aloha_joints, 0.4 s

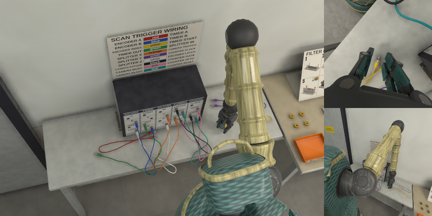R joints 130 24 -28 132 -51 8 100, 404 -496 53, -1 -1 -100, 100 8 -1, 33. Torso joints 787. Base. Camera 11 340 1729, 36 -34 -87, -65 -76 3
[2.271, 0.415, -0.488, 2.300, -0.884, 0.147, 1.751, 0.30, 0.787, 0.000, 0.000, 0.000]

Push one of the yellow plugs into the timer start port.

[2.192, 0.416, -0.452, 2.260, -0.818, 0.175, 1.781, 0.15, 0.787, 0.000, 0.000, 0.000]
